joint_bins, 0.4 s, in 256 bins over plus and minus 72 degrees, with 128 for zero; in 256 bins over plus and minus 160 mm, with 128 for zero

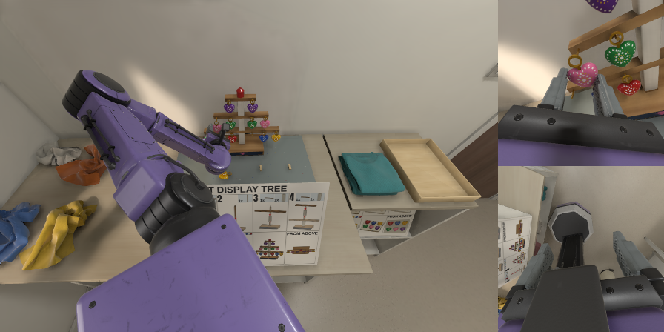R joints 170 35 35 119 -9 -91 72, 384 -178 391, 0 0 -100, 0 -100 0, 94. L joints 36 112 92 128 -39 98 71, 305 651 176, 38 90 -21, 68 -43 -60, 40. Torso joints 800. Base. Head 57 52. Camera 90 63 710, 34 52 -78, 84 -54 0

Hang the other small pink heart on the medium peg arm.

128 128 128 128 128 128 128 255 129 130 126 124 130 116 136 99 128 128 128 128 128 128
